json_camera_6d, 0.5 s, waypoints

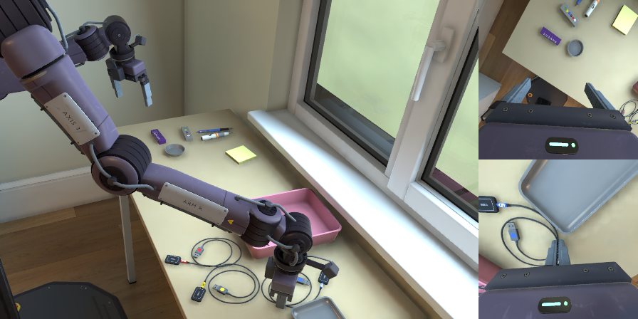R 95 319 986, -7 83 56, -29 52 -81, 2. L -319 -188 1316, 7 78 62, 84 29 -45, 110. Base. Camera 822, 7 -82 -56
{"right": {"position": [0.095, 0.319, 0.986], "rotation": [0.955, 0.219, -0.199, -0.287, 0.519, -0.805], "gripper": 0.002}, "left": {"position": [-0.319, -0.188, 1.316], "rotation": [0.532, -0.554, 0.641, 0.844, 0.286, -0.453], "gripper": 0.110}, "base": [0.000, 0.000, 0.000]}

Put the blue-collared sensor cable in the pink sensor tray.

{"right": {"position": [0.150, 0.186, 0.963], "rotation": [0.950, 0.075, -0.302, -0.298, 0.499, -0.814], "gripper": 0.000}, "left": {"position": [-0.318, -0.187, 1.316], "rotation": [0.531, -0.554, 0.641, 0.844, 0.286, -0.453], "gripper": 0.110}, "base": [0.000, 0.000, 0.000]}
